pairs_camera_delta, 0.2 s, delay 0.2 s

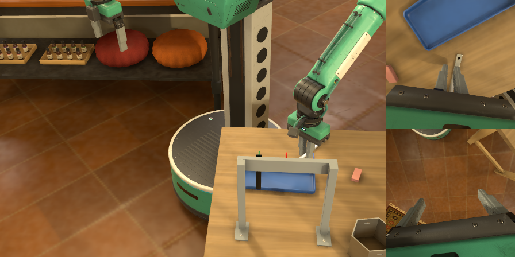R -233 -252 1330, 8 76 65, 68 43 -59, 110. L 324 70 1354, 8 76 64, -67 -43 60, 13. Camera 986, -8 -76 -64

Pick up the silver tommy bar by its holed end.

R: position x=+0 y=+0 z=+0 rotation rx=-0.1 ry=+0.0 rz=+0.0 | L: position x=-1 y=+5 z=+7
